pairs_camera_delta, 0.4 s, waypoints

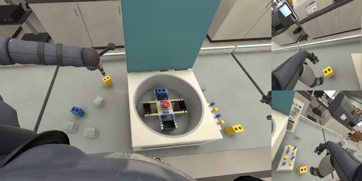R 481 65 416, 0 53 85, 36 -79 50, 50, tips 15 14 124, 24 79 125, 6 79 125, -10 40 66, -21 39 60. L -198 -115 651, 13 44 89, 61 67 -42, 52, tips 15 -13 124, 24 -80 126, 6 -81 125, -10 -40 66, -21 -39 60. Base. Camera 664, 0 -53 -85

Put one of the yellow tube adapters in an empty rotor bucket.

R: position x=+1 y=+0 z=+0 grip=+1 thumb thumb_x=+0 thumb_y=+0 thumb_z=+0 index index_x=+0 index_y=+0 index_z=+0 middle middle_x=+0 middle_y=+0 middle_z=+0 ring ring_x=+0 ring_y=+0 ring_z=+0 little little_x=+0 little_y=+0 little_z=+0 | L: position x=+6 y=+38 z=+95 rotation rx=+0.1 ry=-1.2 rz=-1.9 grip=+1 thumb thumb_x=+0 thumb_y=+0 thumb_z=+0 index index_x=+0 index_y=-1 index_z=+0 middle middle_x=+0 middle_y=-1 middle_z=+0 ring ring_x=+0 ring_y=+0 ring_z=+0 little little_x=+0 little_y=+0 little_z=-1 | base forward=+0 left=+0 turn_left=+0.0
